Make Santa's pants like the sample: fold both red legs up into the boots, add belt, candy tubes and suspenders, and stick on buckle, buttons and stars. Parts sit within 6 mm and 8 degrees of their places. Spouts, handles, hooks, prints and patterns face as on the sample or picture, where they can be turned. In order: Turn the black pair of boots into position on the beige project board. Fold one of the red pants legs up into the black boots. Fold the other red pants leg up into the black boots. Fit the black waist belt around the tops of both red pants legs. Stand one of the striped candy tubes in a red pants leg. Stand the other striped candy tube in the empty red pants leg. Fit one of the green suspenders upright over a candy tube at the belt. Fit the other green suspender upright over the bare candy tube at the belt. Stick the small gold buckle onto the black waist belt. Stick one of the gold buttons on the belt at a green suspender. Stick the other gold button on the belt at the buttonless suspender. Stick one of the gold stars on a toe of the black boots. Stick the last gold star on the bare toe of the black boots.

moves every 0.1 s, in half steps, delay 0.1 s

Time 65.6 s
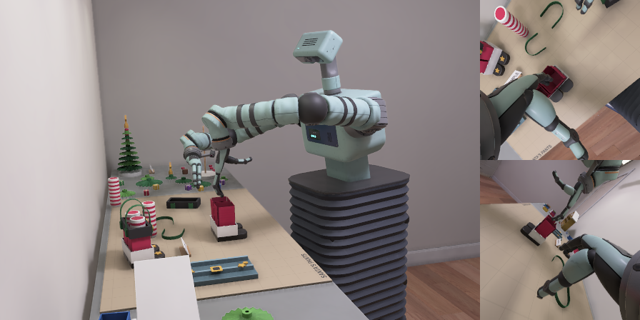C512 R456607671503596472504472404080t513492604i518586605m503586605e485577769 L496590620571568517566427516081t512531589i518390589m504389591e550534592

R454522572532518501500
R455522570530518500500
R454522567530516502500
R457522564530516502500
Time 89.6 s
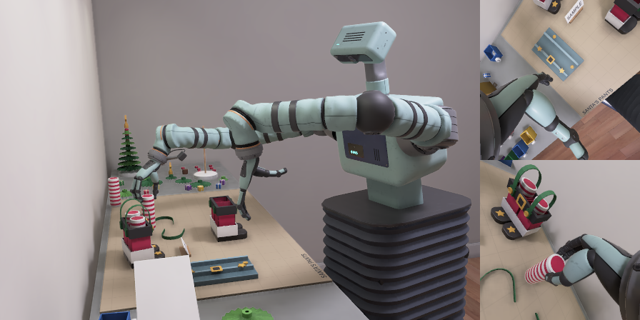C512 R425593612500600500422500437033t513516605i518562605m504561605e497562676 L515580534571568518566427516081t512531589i518390589m504389591e571528507

R504476500
R503494499
hold
hold
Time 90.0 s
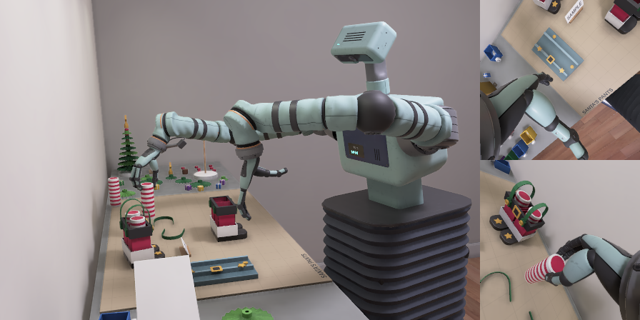C512 R425591612500600500422500437033t513516605i518562605m504561605e497561675 L515580534571568518566427516081t512531589i518390589m504389591e571528507

hold
hold
hold
R504496500
hold
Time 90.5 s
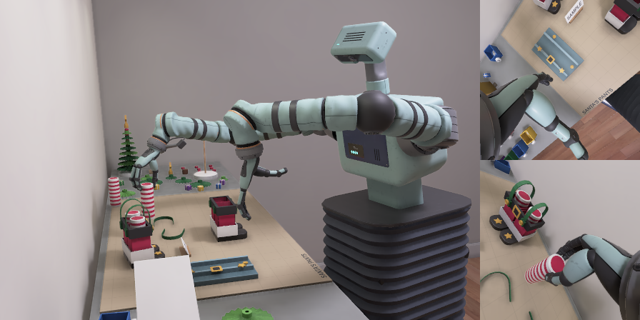C512 R425591612500600500422500437033t513516605i518562605m504561605e497561675 L515580534571568518566427516081t512531589i518390589m504389591e571528507

hold
R523456501
R545420502500502500500
R550406504
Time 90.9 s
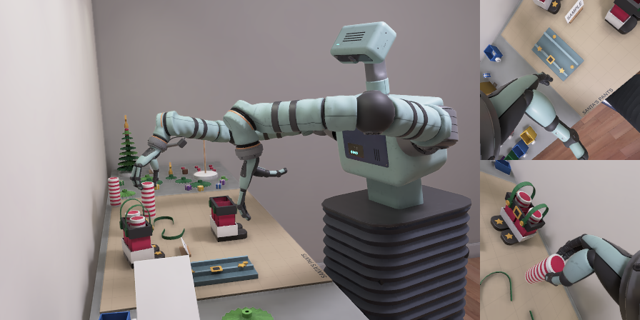C512 R429583612500600500422500437033t513516605i518562605m504561605e497558679 L515580534571568518566427516081t512531589i518390589m504389591e571528507

R552408505498502499500e501454522
R557416505499502497500
R563432505499502497500
R578456505499504497500
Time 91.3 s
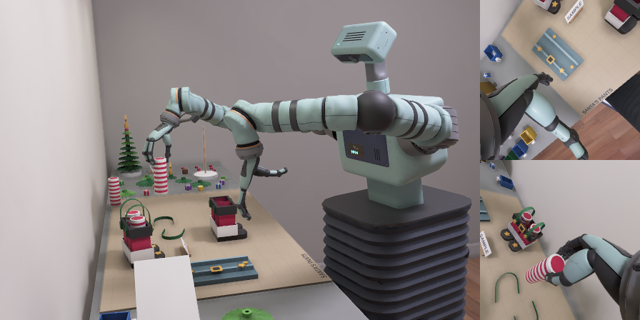C512 R440568613500600499421500438033t513516605i518562605m504561605e499549686 L515580534571568518566427516081t512531589i518390589m504389591e571528507

R593478507499504497500
R601490509499504497500
R601498509500504496500
R597512507500504496500
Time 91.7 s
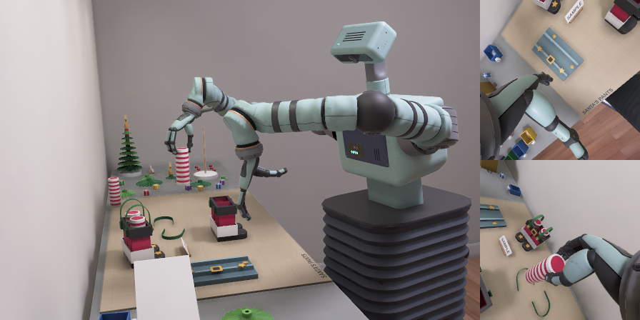C512 R459564615501600499419500441033t513516605i518562605m504561605e503544696 L515580534571568518566427516081t512531589i518390589m504389591e571528507

R591528506500504496500
R586542507
R578550505499502497500
R549532504499502497500
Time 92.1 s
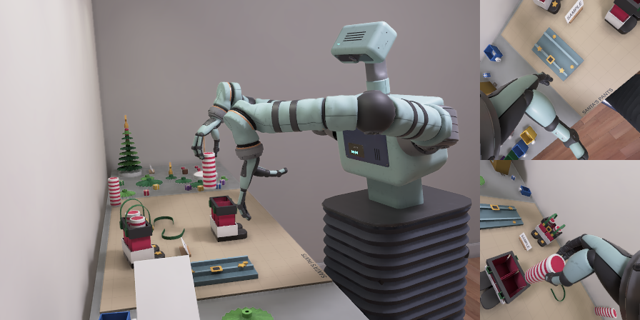C512 R478572616502600498418501443033t513516605i518562605m504561605e508543703 L515580534571568518566427516081t512531589i518390589m504389591e571528507

R519508502
hold
R503496499
hold
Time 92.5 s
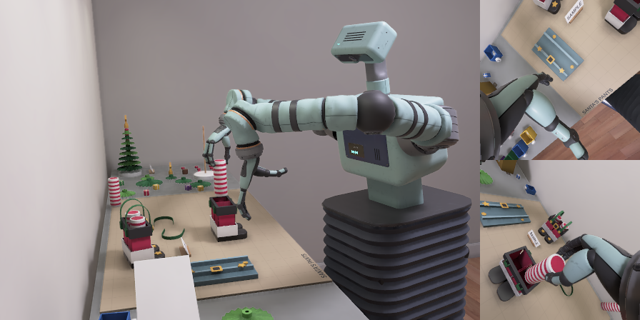C512 R482575617503600498417502444033t513516605i518562605m504561605e508544704 L515580534571568518566427516081t512531589i518390589m504389591e571528507

hold
R504506500
R504518500499500502500
R503528499
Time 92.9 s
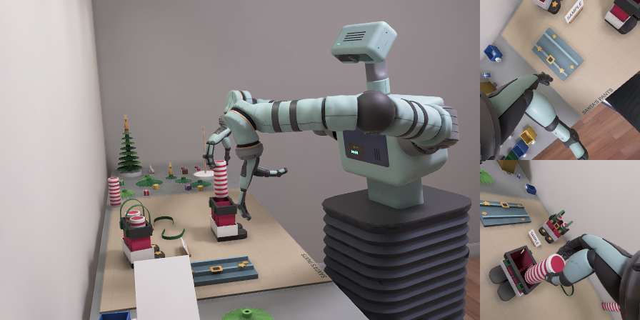C512 R482579617503600498417501444033t513516605i518562605m504561605e508545704 L515580534571568518566427516081t512531589i518390589m504389591e571528507

R502534501
R502548501
R503562499
R504568500
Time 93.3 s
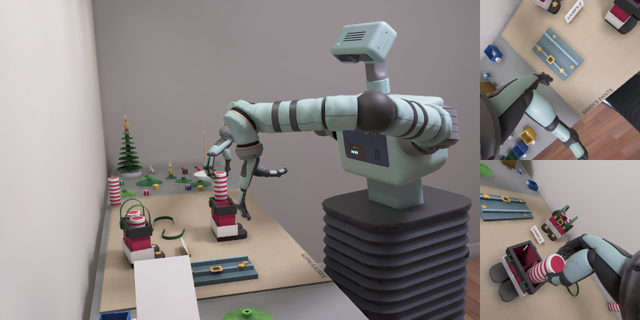C512 R482591616503600497417501444033t513516605i518562605m504561605e509550705 L515580534571568518566427516081t512531589i518390589m504389591e571528507

R504564500
R502546501
R502528501
R504510500t501514497m500495499
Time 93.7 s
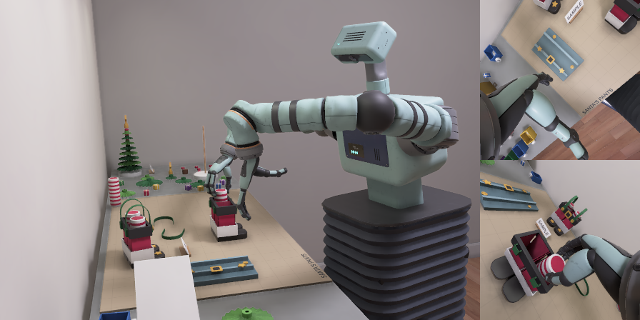C512 R482600617503600497417501444033t513516605i518562605m504561605e509557705 L515580534571568518566427516081t512531589i518390589m504389591e571528507

hold
R503496499
hold
hold
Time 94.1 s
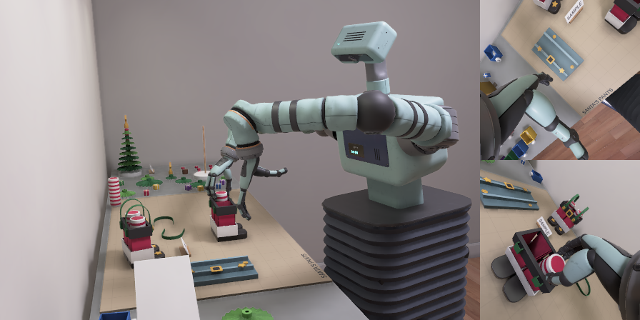C512 R482601617503600497417501444033t513516605i518562605m503561605e509557705 L515580534571568518566427516081t512531589i518390589m504389591e571528507

hold
Rt501507499i500495500m500497500
Rt500500501i500499500m500499500
Rt500499500i500501500m500501500
Rt500499500i500502500m500502500
Rt500499500i500503500m500503500
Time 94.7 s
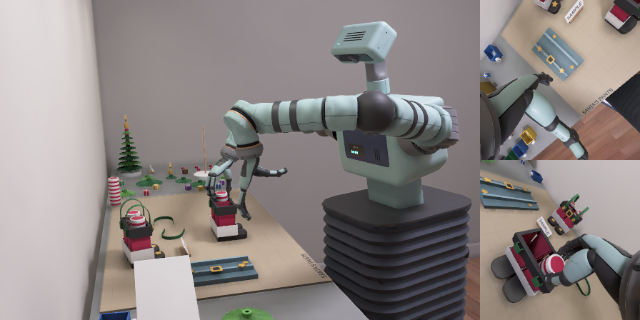C512 R482601617503600497417501444037t513514605i518564606m503563606e509557705 L515580534571568518566427516081t512531589i518390589m504389591e571528507

Rt500498500i500503500m500503500
Rt500493499i500508499m500508499
Rt499493499m500508499
Ri500505500
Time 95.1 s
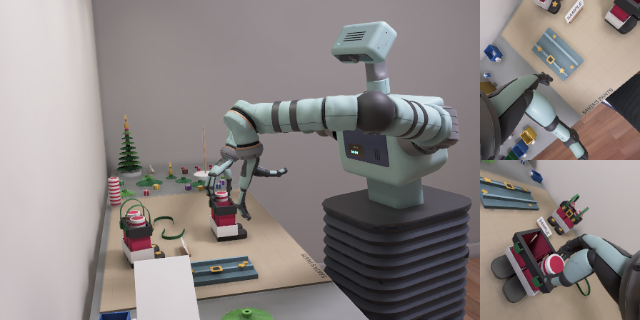C512 R482601617503600497417501444049t513509605i518571605m503570605e509557705 L515580534571568518566427516081t512531589i518390589m504389591e571528507

hold
Rt500499500
hold
R503476499
R503438499
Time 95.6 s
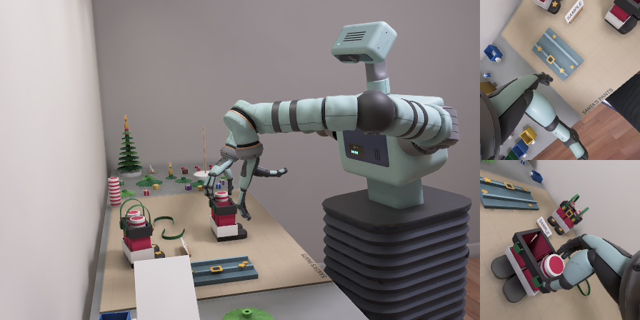C512 R482600617503600497417501444054t513506604i518573606m503572605e509556705 L515580534571568518566427516081t512531589i518390589m504389591e571528507

R502434501
R504464500
hold
hold
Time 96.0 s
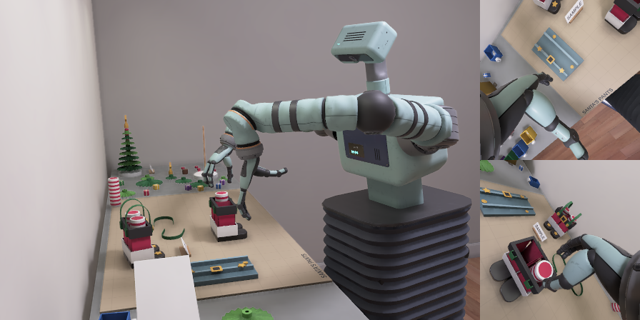C512 R482591617503600498417501444054t513506604i518573606m503572605e509551705 L515580534571568518566427516081t512531589i518390589m504389591e571528507

hold
hold
hold
B499498501
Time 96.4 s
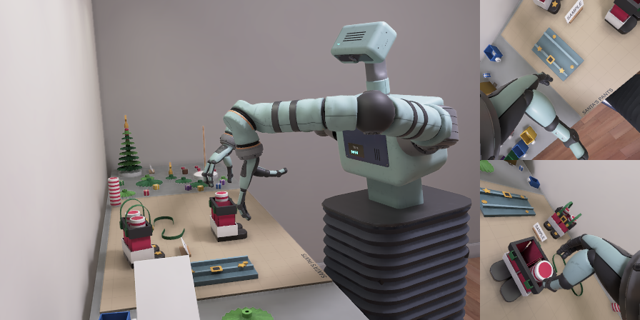C512 R482591617503600497417501444054t513506604i518573606m503572605e509551705 L515580534571568518566427516081t512531589i518390589m504389591e571528507

B496493506
B491486512
B486478517
R503496508499502502500 B481471523
